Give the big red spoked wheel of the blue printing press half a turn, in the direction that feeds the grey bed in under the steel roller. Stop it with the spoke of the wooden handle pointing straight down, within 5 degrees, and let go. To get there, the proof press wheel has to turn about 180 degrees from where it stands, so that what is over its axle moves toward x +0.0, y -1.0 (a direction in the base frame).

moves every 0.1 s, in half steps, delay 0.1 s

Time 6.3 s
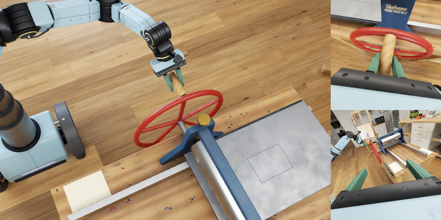C563 R365734327595528509509502400110e267777326 L526769406538581455412517456027e459753482

L498500499
L489500496
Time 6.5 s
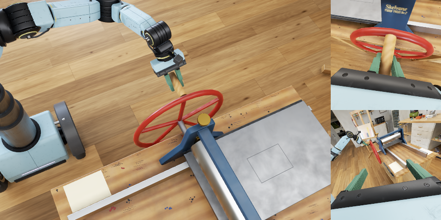C563 R366734327595528509509502400110e267777326 L526769406538581455412517456027e459753482

L476502489
L453506478
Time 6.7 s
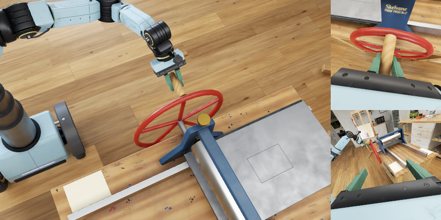C563 R366734327595528509509502400110e267777326 L526769406538581455412517456027e459753482

L431512468
L415524460
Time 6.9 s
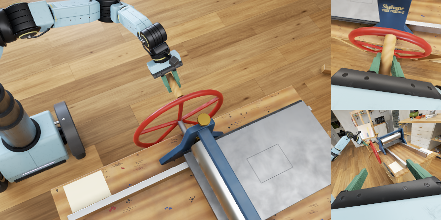C563 R366734327595528509509502400110e267777327 L522769404540580456412519456027e458754483

L411536459499500504500
L411548459
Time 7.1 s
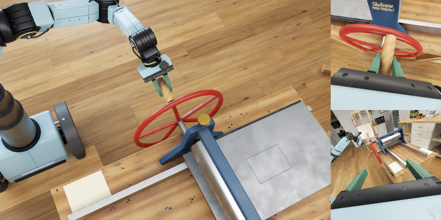C563 R365734327595528509509502400110e267777327 L516770401540580456412519456028e457756484

L418558461
L421570465e490512505
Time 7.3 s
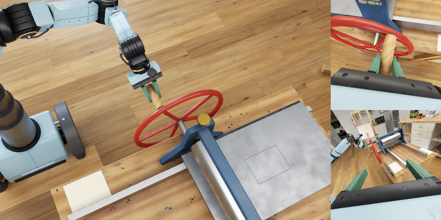C563 R365734327595528509509502400110e267777327 L504776395540580456412520456027e455758484

L429578467e492508504
L439586473
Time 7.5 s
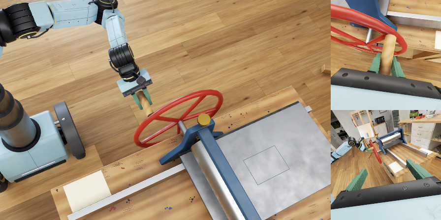C563 R365734327595528509509502400110e267777327 L496783391540580456412520456028e454759485

L450590479499500502500
L459598483
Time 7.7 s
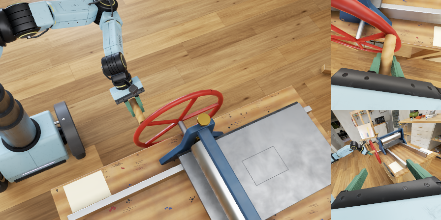C563 R365734327595528509509502400110e267777327 L491790389539580455412519456027e454761485

L466604488
L479604494
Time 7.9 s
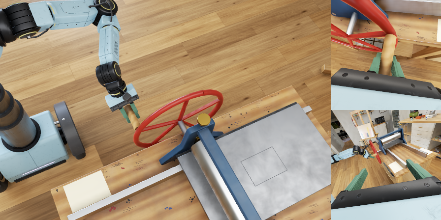C563 R365734327595528509509502400110e267777327 L487799386541580456413521456028e453763484

L488604498
L499604504
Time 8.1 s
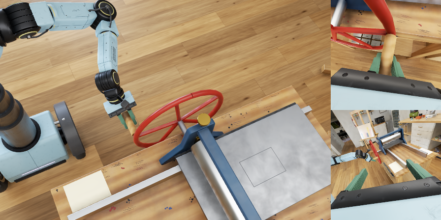C563 R366734327595528509508502400110e267777327 L484811385540580455412519456027e450768483

L507606509e477534494
L516604514
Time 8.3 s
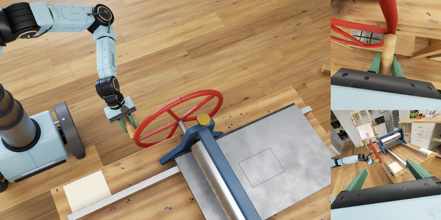C563 R365734327595528509509502400110e267777327 L485824385541580456412521456027e447773482

L525598518499500502500
L534596523
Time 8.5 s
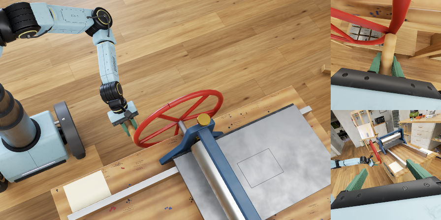C563 R366734327595528509508502400110e267777327 L487835386540580455412519456027e446776482

L541594528
L550590531500500506500
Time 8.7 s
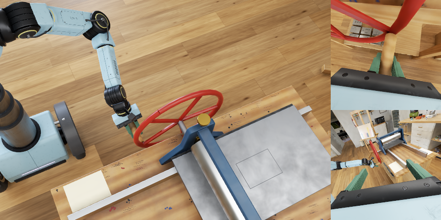C563 R365734327596528509509502400110e267777327 L492844389542579456413521456028e444779480

L557582536
L563570538
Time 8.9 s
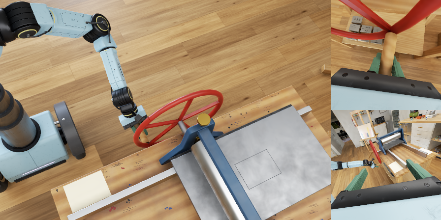C563 R365734327596528509508502400110e267777327 L497851391540580455412520456028e445780477

L570562543
L568550542
